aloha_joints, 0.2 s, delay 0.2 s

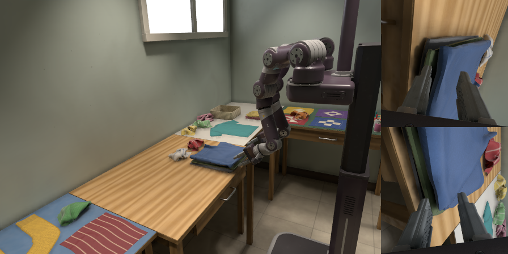R joints -33 95 47 61 27 -75 102, 376 -101 855, 82 1 -57, 57 1 82, 36. L joints -31 96 46 61 27 -76 -78, 376 110 854, 82 1 -57, 57 0 82, 36. Torso joints 983. Base. Camera -107 1273 1485, 53 -79 -32, -84 -54 -7
[-0.549, 1.673, 0.806, 1.069, 0.466, -1.326, -1.355, 0.38, -0.570, 1.653, 0.823, 1.058, 0.464, -1.306, 1.777, 0.39, 0.983, 0.000, 0.000, 0.000]

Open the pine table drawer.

[-0.364, 1.473, 0.867, 1.245, 0.180, -1.255, -1.332, 0.50, -0.390, 1.491, 0.885, 1.200, 0.183, -1.285, 1.758, 0.49, 0.983, 0.000, 0.000, 0.000]
